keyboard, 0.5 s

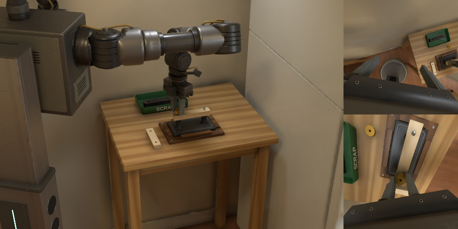R 13 1031 1791, 0 100 0, 70 0 -72, 27. L -412 759 1839, 8 94 34, 98 0 -22, 110. Base. Camera 1930, -1 51 86, 100 1 0

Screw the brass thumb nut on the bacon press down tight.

R> e57 x6
